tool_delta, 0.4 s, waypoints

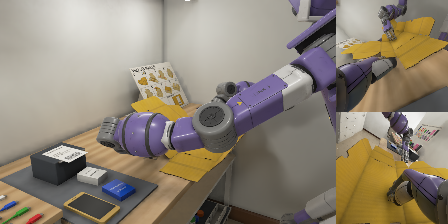R 173 417 1032, -5 100 -3, -78 -6 -62, 0, tips 14 43 123, 22 51 126, 4 53 125, -13 51 122. L -83 437 789, 6 99 13, -43 14 -89, 47, tips 50 -86 77, 27 -143 97, 4 -153 102, -17 -145 97. Base. Camera 1214, 0 28 96, 100 0 0

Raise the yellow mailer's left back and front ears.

R500498514501500500501t506538478i497477488m501489495r500501500 L507472519499499500501t503499496i504496494m500500501r500500500 B500500500
